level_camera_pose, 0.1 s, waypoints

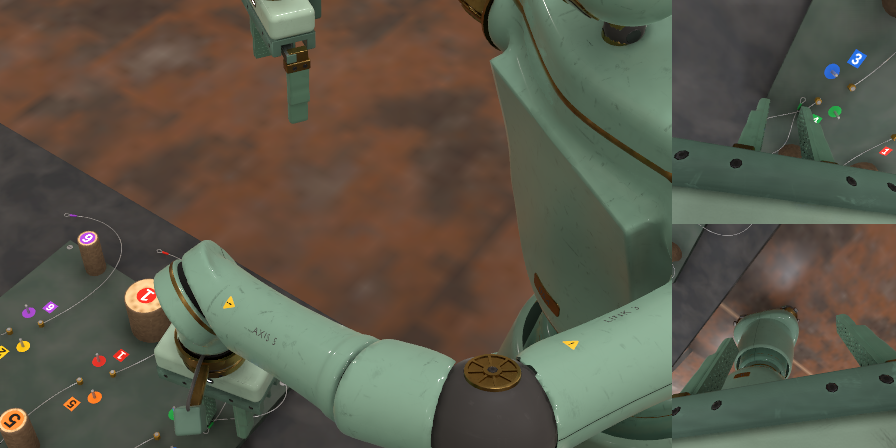R -59 673 835, 0 100 0, -36 0 93, 110. L -110 870 525, 0 100 0, -92 0 39, 32. Camera 898, 0 74 68, 100 0 0
R485668459500600500464500593110 L472717381500600500408500539032

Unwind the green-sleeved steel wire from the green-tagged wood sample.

L473709382500600501408499539032
